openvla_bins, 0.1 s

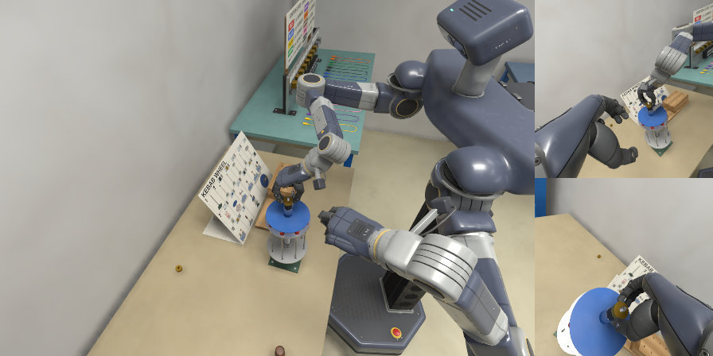R 66 68 898, 3 71 70, -98 -11 15, 24, tips 13 27 124, 23 67 125, 6 65 125, -10 43 56, -22 42 51. L 165 114 607, 5 35 94, 77 58 -26, 50, tips 14 -14 124, 24 -79 126, 6 -80 125, -10 -40 66, -21 -39 60. Base. Camera 1753, -4 -71 -71

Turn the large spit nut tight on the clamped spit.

128 128 128 128 126 125 27 126 121 130 128 131 129 128 131 129 128 128 128 128 128 128 128 128 128 128 128 128 133 128 128 128 128 128 128 128 128 128 128 128 128 128 128 128 128 128 128
